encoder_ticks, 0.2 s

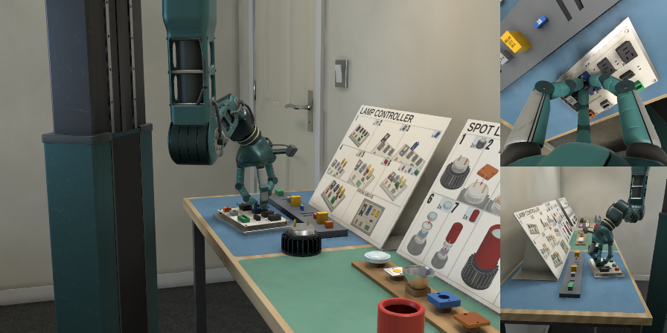R joints -96 -6 111 -29 -70 -144, 111 326 46, 10 4 -99, -50 -86 -8, 13, tips 0 -10 149, 17 10 153, -14 8 151. Torso joints 745. Base. Camera 508 -1041 378, -29 94 -17, 96 29 -1
957,1977,3313,1719,1248,408,13,0,-10,149,17,10,153,-14,8,151,745,0,0,2048

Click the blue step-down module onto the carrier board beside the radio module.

960,1978,3285,1720,1269,420,0,0,-10,149,6,4,148,-6,3,148,744,0,0,2048
